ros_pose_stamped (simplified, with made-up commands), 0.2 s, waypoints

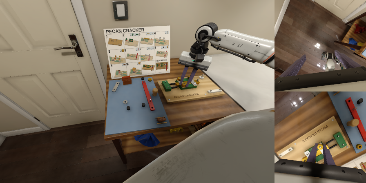R 390 -487 59, 0 0 -100, 86 51 0, 24. L 347 349 190, 0 0 -100, 33 -94 0, 128. Base. Head -29 46. Camera 140 -40 445, 61 -34 -72, -49 -87 0
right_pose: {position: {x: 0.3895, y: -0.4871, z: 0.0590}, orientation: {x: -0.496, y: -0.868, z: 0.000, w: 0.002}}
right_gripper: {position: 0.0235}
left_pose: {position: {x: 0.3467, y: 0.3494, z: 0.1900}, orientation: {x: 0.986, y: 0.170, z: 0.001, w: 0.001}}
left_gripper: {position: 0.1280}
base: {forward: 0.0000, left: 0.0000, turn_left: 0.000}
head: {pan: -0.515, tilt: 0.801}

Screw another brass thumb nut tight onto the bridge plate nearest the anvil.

right_pose: {position: {x: 0.3903, y: -0.4875, z: 0.0590}, orientation: {x: -0.685, y: -0.729, z: -0.001, w: -0.002}}
right_gripper: {position: 0.0096}
left_pose: {position: {x: 0.3469, y: 0.3494, z: 0.1903}, orientation: {x: 0.986, y: 0.170, z: 0.001, w: 0.001}}
base: {forward: 0.0000, left: -0.0001, turn_left: 0.000}
